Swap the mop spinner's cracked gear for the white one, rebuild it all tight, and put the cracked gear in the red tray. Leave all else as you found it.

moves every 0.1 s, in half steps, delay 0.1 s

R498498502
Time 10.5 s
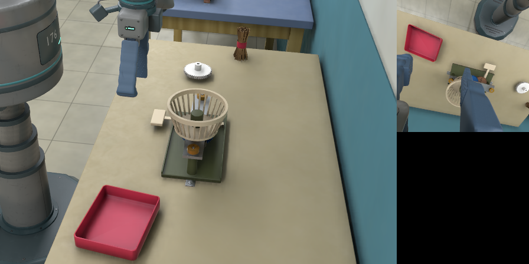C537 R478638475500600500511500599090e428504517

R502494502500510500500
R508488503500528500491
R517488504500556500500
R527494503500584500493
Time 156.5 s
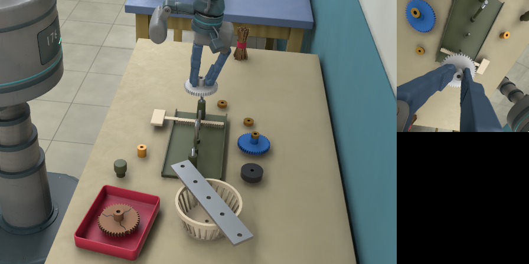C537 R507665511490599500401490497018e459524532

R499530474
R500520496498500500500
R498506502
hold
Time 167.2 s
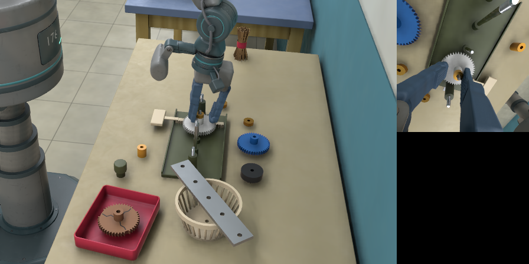C537 R508684505486599499401486496032e466541525

R494492501500500500497
R492482501
R494456501
R504436498
R538444484500498502500
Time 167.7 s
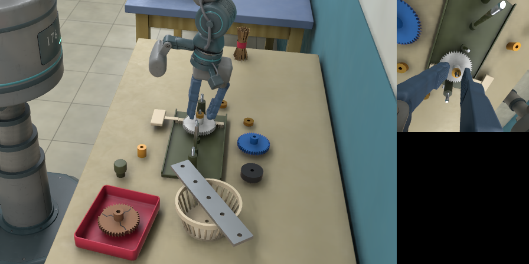C537 R507680505486599500401486496029e464537525

R575472469500496504500
R598498461501494506500
R600512461499494506500
R596522461498494504500
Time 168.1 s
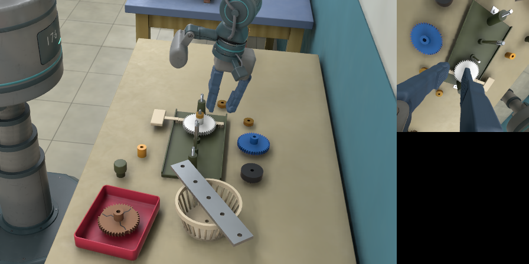C537 R520673499484599500402484494029e467543524

R587530466
R558536477498496500500
R527534491
R508520499
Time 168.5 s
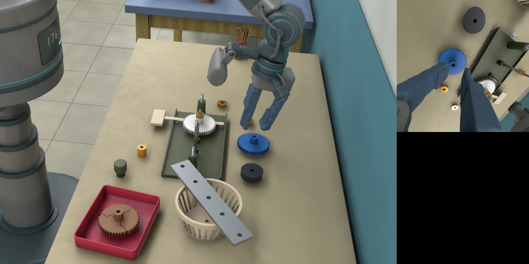C537 R538679492480598499402480491029e474567522

R500506500
hold
hold
R498506502
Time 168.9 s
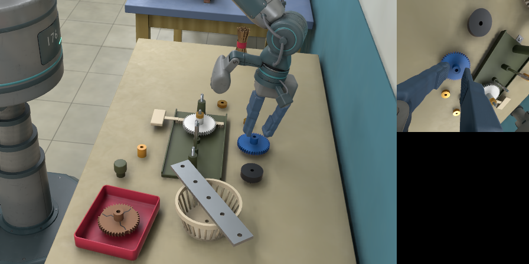C537 R539682492481598498402481490029e474571522

R496516502
R496524500
R498524500
R498518502
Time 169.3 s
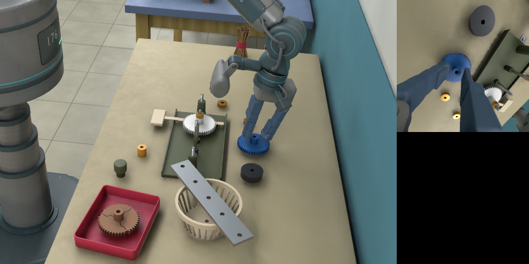C537 R539686491481598498402481490029e475573522

R500510504
hold
hold
R496498502500500500490
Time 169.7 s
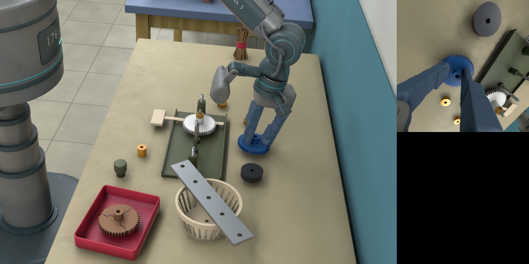C537 R540689491481598498402481490029e475576522

R496498502500500500490
R496498502500500500490
R498498502500500500481
hold
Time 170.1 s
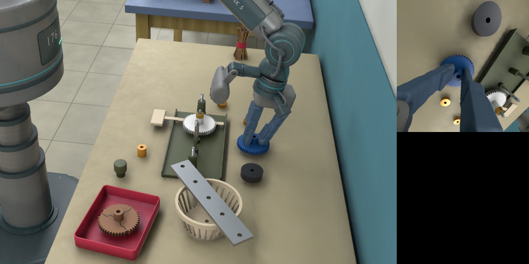C537 R540689492481598498402481490019e475576522

hold
hold
hold
R492480503
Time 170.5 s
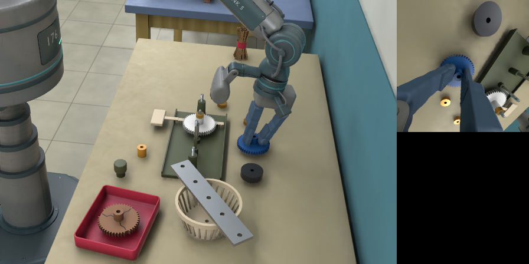C537 R540689492481598498402481490018e475577522

R482460502
R460434501
R434422503
R416422503
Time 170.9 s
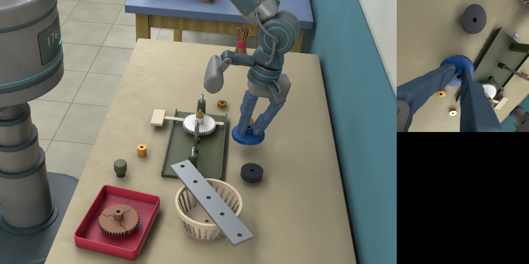C537 R534680492482598498402482490018e473565522

R406432503
R400448503
R402466505
R426494504
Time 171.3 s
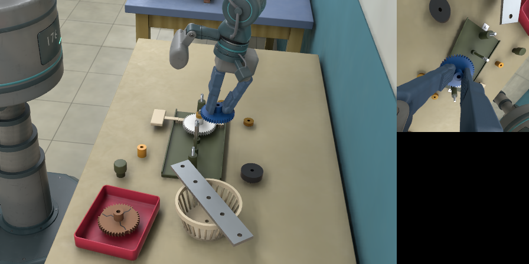C537 R514668492482598498402482490018e464540521

R456514503
R482516502
R494504501
hold
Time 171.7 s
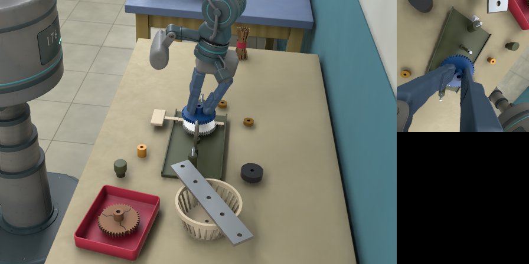C537 R506670492481598498402481490018e461535520

hold
hold
hold
R498502500
R498508500498500502500
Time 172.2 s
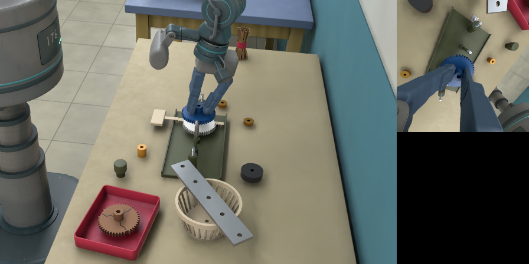C537 R506670492481598498402481490018e461535520

R498510500
R500508502
R500508502
R498508502
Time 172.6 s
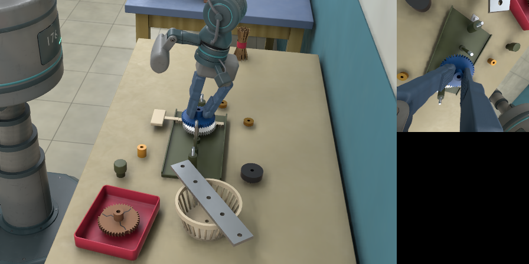C537 R506672492480598498403480490018e462537520

hold
hold
hold
hold
R498512502
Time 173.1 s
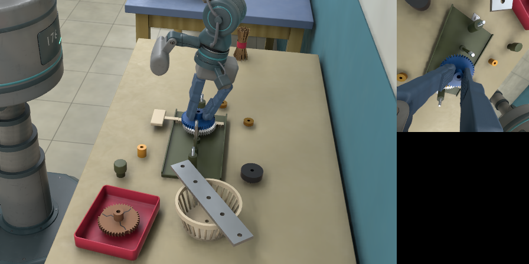C537 R506673492480598498403480490018e462538520

R498528502
R498540502
R498542502
R498530502
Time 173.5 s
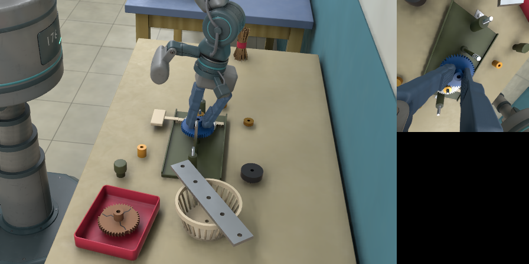C537 R506679492480598498403480490018e464542519

R498514502500500498513
R498502502
R498500502500500500500
hold
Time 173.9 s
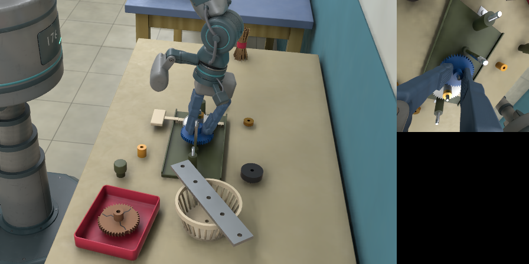C537 R506683492480598498402480490030e465545518

hold
hold
R496496500
R492488501
R492464501
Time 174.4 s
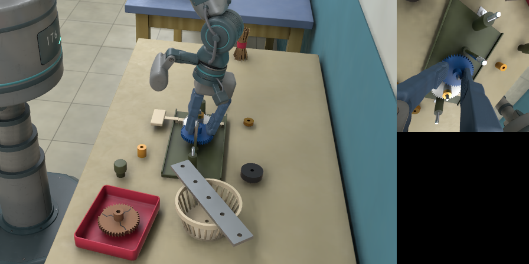C537 R506683492480598498402480490031e465545518

R496436500
R500410500
R507404493500500498509
R531426468501500494500
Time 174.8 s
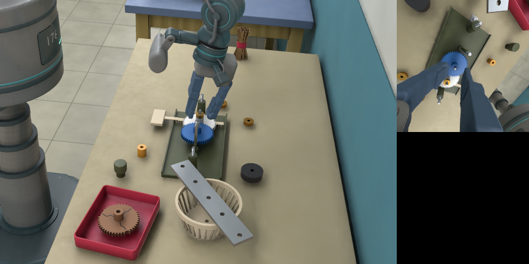C537 R506672492480598498402480490031e461536520

R552462442503500490518
R566500428502500486500
R567526430502500484526
R563544435500498484500
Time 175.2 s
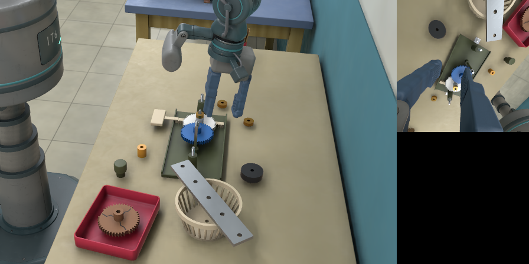C537 R517663479489599499401489490056e459536516

R558556439500498486506
R550570448501500488500
R541576457499500488500
R525566475
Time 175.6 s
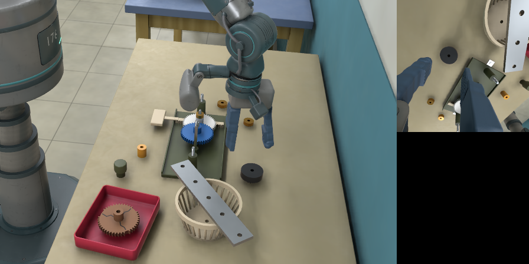C537 R529676467497600501401497490063e463555508

R511546491499500494500
R502522500
hold
hold
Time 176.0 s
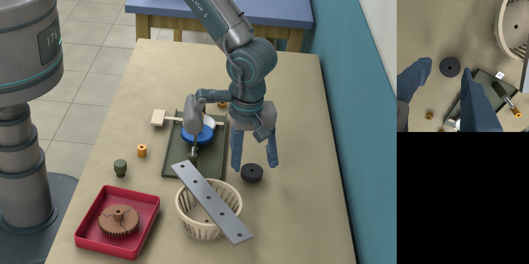C537 R532685464500600501401500489063e465566505

R498508502
R500518502
R502526502
R506524501
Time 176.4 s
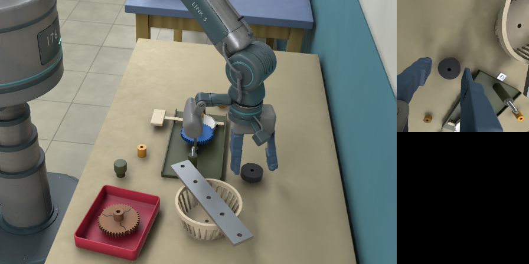C537 R532688464500600501401501489063e465567505

R506518503
R506508503
R502500504
hold
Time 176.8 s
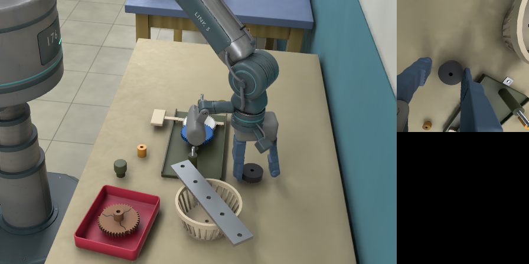C537 R534692464501600500401501489063e466573505

R498498502500500500460
R498496502498500500460
R498496502498500500460
R498496502500500500500
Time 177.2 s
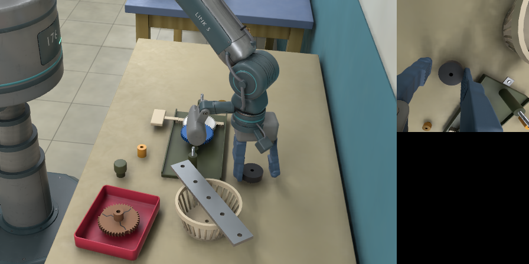C537 R534692464500600500401500489057e466573505

R498498502500500500460
R498498502500500500490
R496498502500500500490
R496498502500500500490
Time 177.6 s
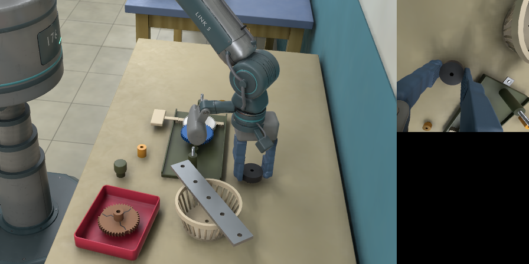C537 R534692464500600500401500489044e466573505

hold
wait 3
R496482502
R492462505
R479434512
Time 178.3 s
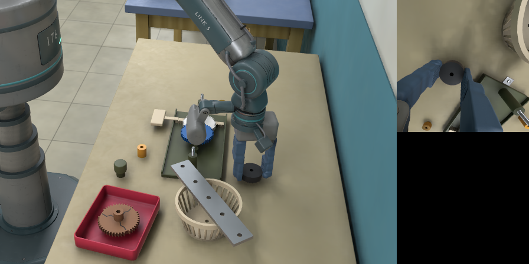C537 R534691464500600500401500489044e466572505

R460418521
R443414529
R433420534
R430426536
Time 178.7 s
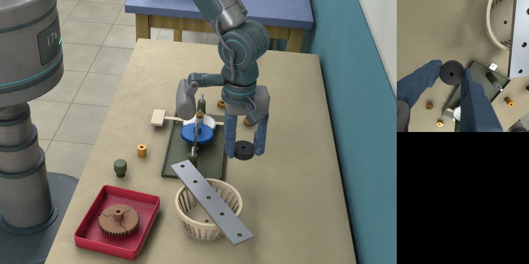C537 R527676468501600499401501489044e462552507

R426432539
R420442541
R420458539
R441486529
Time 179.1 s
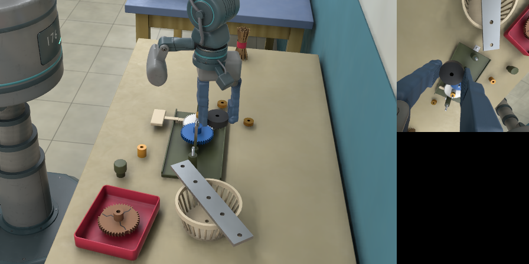C537 R511662476501600499401501489044e453530512

R466508518
R487512508
R494504503
R496498502
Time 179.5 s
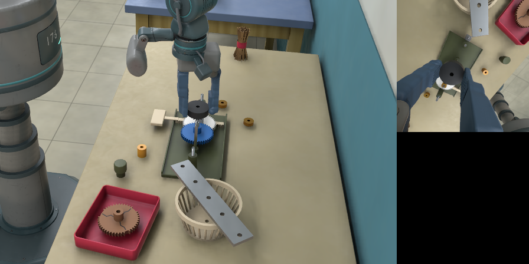C537 R503662480500600500401500489044e450525513

hold
hold
R500502502
R500508500498500498500
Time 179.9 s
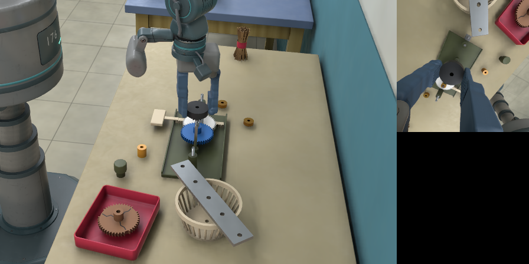C537 R503662480500600500401500489044e450525513

R498512500
R496512502
R498514502
R498516502
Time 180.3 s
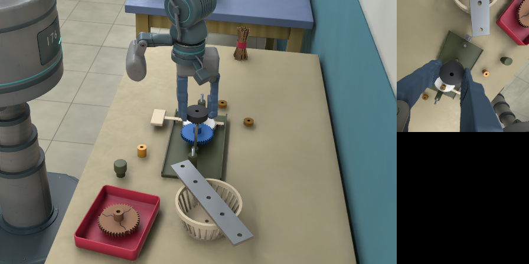C537 R503665480501600499401501489044e451526513

R498514502
R498510502
hold
hold
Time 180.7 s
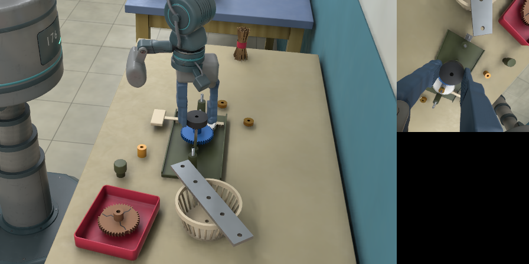C537 R503669480501600499401501489044e452529512

hold
R498510502
R498524502
R498540502
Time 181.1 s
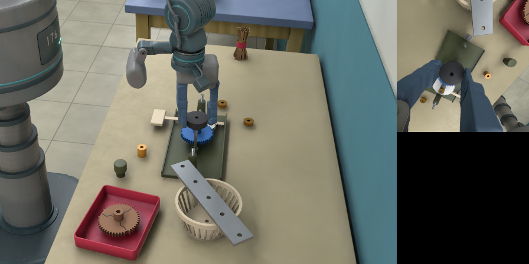C537 R503670480501600499401501489044e452530512

R498548500
R498548500
R498538502
R498524502
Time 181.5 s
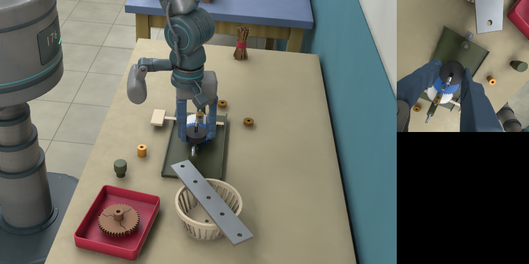C537 R503680480501600499401501489044e456537510

R500510502498500500519
R498502502
R498498502500500500500
hold
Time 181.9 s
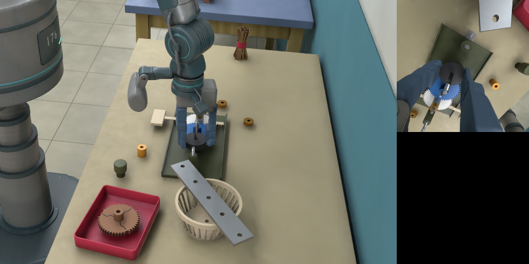C537 R503684480500600499401500489044e457539509

hold
hold
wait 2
R494496501
R490490499
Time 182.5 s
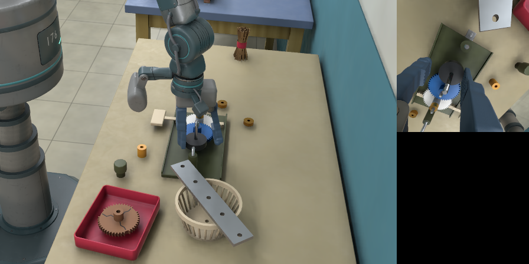C537 R503684480500600499401500489063e457540509

R491470493500498500500
R498450480500494500500
R506446447500486500500
R511454416500480500500
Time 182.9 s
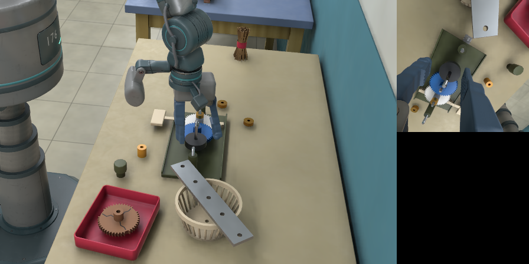C537 R502677476501600499401501486063e455536509

R515466398500476500500
R516476394500476500493
R516488392500474500500
R514494392500474500500
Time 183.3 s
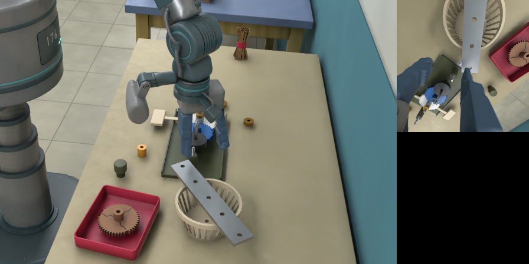C537 R505671454500600500405500469056e451540500

R514502394500474500500
R513508400498476500500
R510516424498482498500
R505518455498490498500
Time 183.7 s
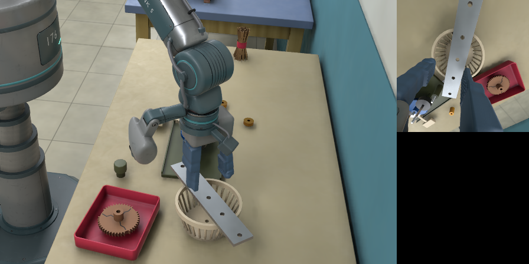C537 R509672432500600501412500452056e450557490

R502510482
hold
hold
hold
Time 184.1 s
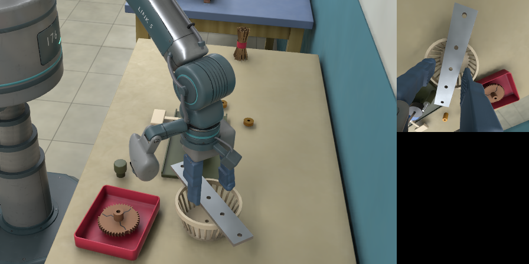C537 R509675428500600500414500449056e450564487

R500508502
R502518504
R503528506
R503530506
